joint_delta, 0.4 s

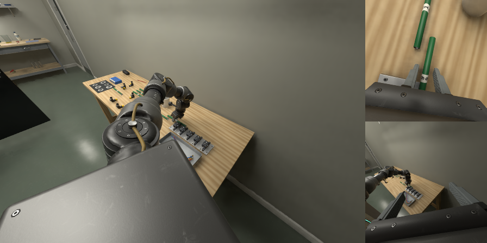R joints 106 50 -48 144 -56 0 -43, 388 -81 1421, 41 86 -29, 91 -41 7, 110. L joints 77 66 -116 59 -61 -9 19, 386 759 867, -14 38 -91, 93 36 0, 36. Torso joints 827. Base. Head 62 43. Camera 89 73 1529, 35 65 -68, 88 -47 0

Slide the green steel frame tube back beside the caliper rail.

L500499500499500501500479 B500500500 E500500
